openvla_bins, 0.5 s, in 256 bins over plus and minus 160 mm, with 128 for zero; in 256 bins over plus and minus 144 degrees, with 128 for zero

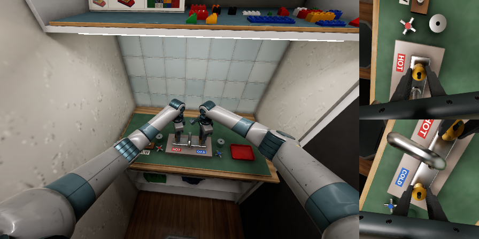R 145 129 894, 0 71 70, -22 -68 70, 34. L -14 118 906, 0 71 70, -21 -68 70, 35. Base. Camera 819, 0 -71 -70

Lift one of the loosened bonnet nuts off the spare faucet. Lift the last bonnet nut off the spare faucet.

128 128 128 128 116 117 42 128 128 127 128 116 117 43 128 128 128
